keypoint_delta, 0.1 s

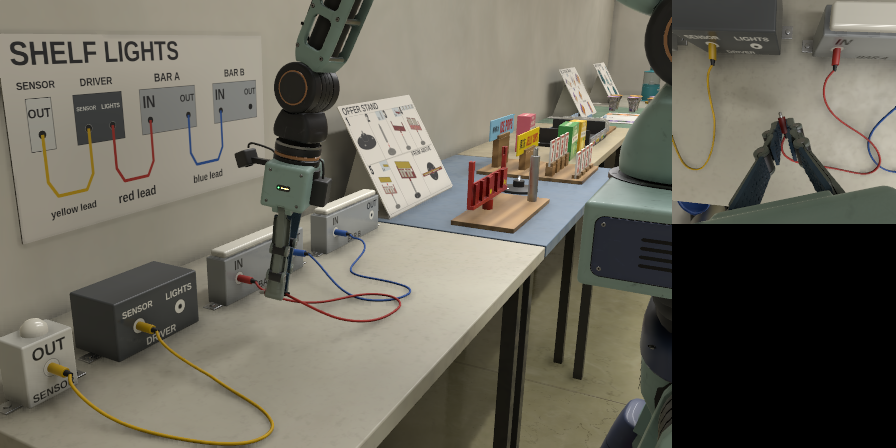R -84 336 888, -16 99 2, 21 1 98, 11. Base. Camera 1200, 0 27 96, 100 0 0

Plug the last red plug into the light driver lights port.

R441507488500501522504500498 B500500500
